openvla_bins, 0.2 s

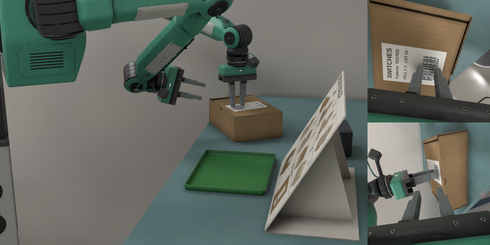R 48 -98 1883, 91 17 37, -26 95 19, 30. L 170 -64 1937, 2 96 28, -95 11 -28, 22. Base. Camera 1475, -2 -96 -29

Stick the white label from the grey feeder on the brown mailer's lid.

138 113 116 128 128 128 105 123 104 137 130 128 128 79 128 128 128
